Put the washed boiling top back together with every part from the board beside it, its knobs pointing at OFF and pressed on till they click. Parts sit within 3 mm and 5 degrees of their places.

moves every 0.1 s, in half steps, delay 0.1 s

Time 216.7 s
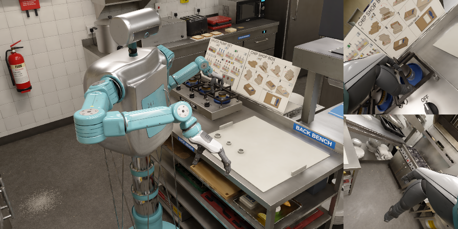C528 R526671475500600500589500454096t515488623i521606624m504606625e434619463 L562711722500600500415500447030t519483625i517421626m506455563e477688690

hold
hold
hold
L498496500507502495500
L496498498513504494500
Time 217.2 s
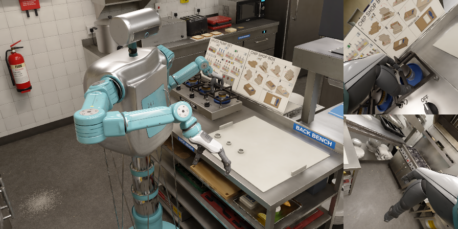C528 R526671475500600500589500454096t515488623i521606624m504606625e434619463 L562711722500600500415500447030t516483624i517420626m506455563e477688690

L496506498
L498512498
L498514500
L500512500
L500506500
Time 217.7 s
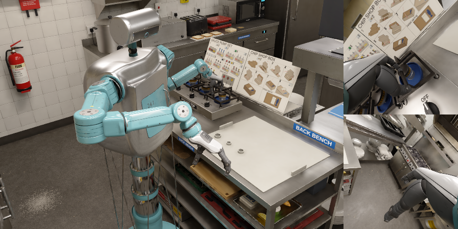C528 R526671475500600500589500454096t515488623i521606624m504606625e434619463 L561714722502600505414504448030t516483624i517420626m506455563e474690687

L498506500500500500500t503465489i503538488
Lt500488498i500514498
L500498498t499500500i500499500
Lt499501500i499498500
L500496500t500501500i500498500
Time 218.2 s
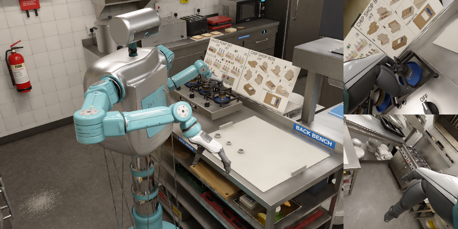C528 R526671475500600500589500454096t515488623i521606624m504606625e434619463 L561715722501600505415503448033t516485624i517420626m506455563e474690687

Lt500501500i500498500
Lt500505500i500495500m500500502
Lt500509500i499493500m500501506
Lt500506500i499496500
Lt500501500i499500500m500500506
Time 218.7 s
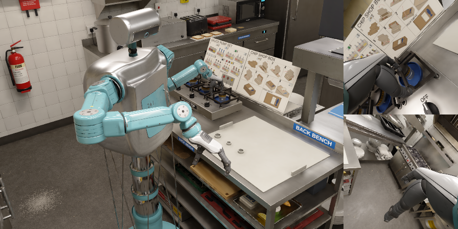C528 R526671475500600500589500454096t515488623i521606624m504606625e434619463 L562714722502600505414504448041t515491625i517413626m506456565e474690687

Li499503500m500500506
Lm500500505
L500502500t500499500
hold
L500502500
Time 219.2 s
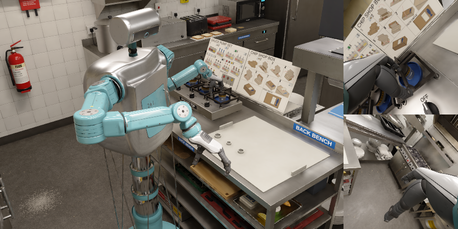C528 R526671475500600500589500454096t515488623i521606624m504606625e434619463 L561715722502600505414504448041t515492624i515414626m506456574e474690687

hold
hold
hold
L500484500
L498468500t500504500i500496500
L491450495t500509500i500491500
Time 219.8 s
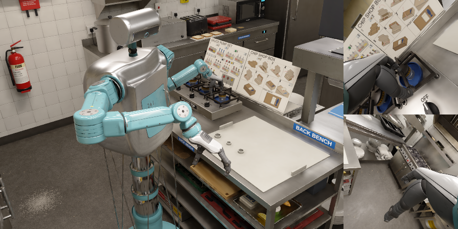C528 R526671475500600500589500454096t515488623i521606624m504606625e434619463 L561713722502600505414504448042t515492624i515414626m506456574e474690687

L481438488
L466430480494500501500
L453430474490500503500
L451438471492500503500
L455452472
